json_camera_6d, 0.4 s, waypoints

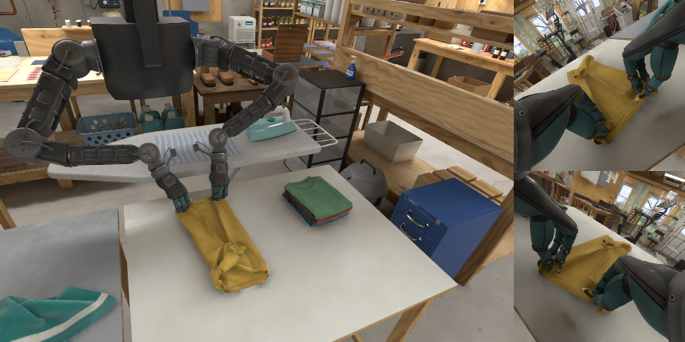R -261 127 1056, 15 79 60, 66 37 -65, 0, tips 15 38 125, 21 51 126, 4 53 125, -13 47 122. L -160 99 1107, -17 84 52, -30 -54 79, 0, tips 16 -37 125, 22 -50 126, 6 -49 125, -13 -47 122. Base. Camera 740, 5 -82 -57
{"right": {"position": [-0.261, 0.127, 1.056], "rotation": [0.739, -0.487, 0.466, 0.658, 0.372, -0.655], "gripper": 0.000, "thumb": [0.015, 0.038, 0.125], "index": [0.021, 0.051, 0.126], "middle": [0.004, 0.053, 0.125], "ring": [-0.013, 0.047, 0.122]}, "left": {"position": [-0.160, 0.099, 1.107], "rotation": [-0.940, 0.023, -0.339, -0.297, -0.542, 0.786], "gripper": 0.000, "thumb": [0.016, -0.037, 0.125], "index": [0.022, -0.050, 0.126], "middle": [0.006, -0.049, 0.125], "ring": [-0.013, -0.047, 0.122]}, "base": [0.000, 0.000, 0.000]}

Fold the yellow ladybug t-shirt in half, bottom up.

{"right": {"position": [-0.262, 0.114, 1.050], "rotation": [0.737, -0.485, 0.470, 0.662, 0.379, -0.647], "gripper": 0.000, "thumb": [0.021, 0.079, 0.101], "index": [0.019, 0.027, 0.113], "middle": [0.005, 0.041, 0.119], "ring": [-0.013, 0.047, 0.122]}, "left": {"position": [-0.159, 0.085, 1.097], "rotation": [-0.936, 0.022, -0.351, -0.307, -0.539, 0.784], "gripper": 0.000, "thumb": [0.021, -0.080, 0.101], "index": [0.018, -0.024, 0.112], "middle": [0.005, -0.037, 0.118], "ring": [-0.013, -0.046, 0.122]}, "base": [0.000, 0.000, -0.001]}
